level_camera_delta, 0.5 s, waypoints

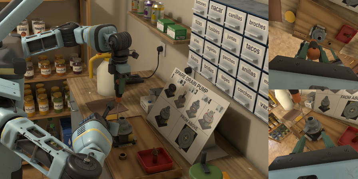R -60 725 1195, 30 53 79, 94 -1 -34, 56. L -44 607 1320, -1 100 0, 48 0 -88, 32. Base. Camera 877, 1 42 91, 100 -3 0

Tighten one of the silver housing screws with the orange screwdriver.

R500501500500500500500 L497500503500369500468 B500500500
